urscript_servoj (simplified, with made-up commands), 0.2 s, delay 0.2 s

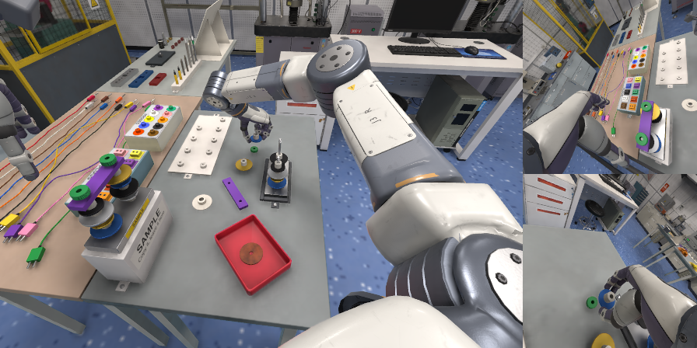R joints 100 32 -125 60 -99 89 -56, 657 -411 68, 0 -2 -100, -12 -99 2, 33, tips 15 23 124, 24 72 125, 6 72 125, -10 40 58, -21 41 53. L joints 105 29 -72 106 73 -101 73, 524 64 328, 0 0 -100, -100 0 0, 96, tips 15 12 123, 21 -106 124, 4 -106 125, -13 -107 122, -28 -104 102. Torso joints 604. Base. Head -36 45. Camera 117 -47 538, 58 -42 -70, -58 -81 0
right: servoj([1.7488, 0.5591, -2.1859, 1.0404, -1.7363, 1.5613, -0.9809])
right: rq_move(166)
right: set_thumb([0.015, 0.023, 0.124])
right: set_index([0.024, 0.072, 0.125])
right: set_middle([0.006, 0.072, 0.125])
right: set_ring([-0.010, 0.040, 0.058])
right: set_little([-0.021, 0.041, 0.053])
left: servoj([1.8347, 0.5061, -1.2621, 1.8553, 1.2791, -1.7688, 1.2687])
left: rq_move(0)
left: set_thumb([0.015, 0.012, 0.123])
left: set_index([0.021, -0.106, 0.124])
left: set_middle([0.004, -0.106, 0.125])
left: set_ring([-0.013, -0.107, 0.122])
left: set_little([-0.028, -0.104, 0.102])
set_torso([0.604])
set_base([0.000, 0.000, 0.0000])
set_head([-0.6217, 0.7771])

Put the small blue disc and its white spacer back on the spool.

right: servoj([1.9884, 0.7564, -2.1852, 1.4258, -1.7376, 1.7317, -0.8933])
right: rq_move(206)
right: set_thumb([0.016, 0.037, 0.121])
right: set_index([0.023, 0.065, 0.124])
right: set_middle([0.006, 0.066, 0.123])
right: set_ring([-0.010, 0.042, 0.057])
right: set_little([-0.021, 0.041, 0.052])
set_base([0.000, 0.000, 0.0003])
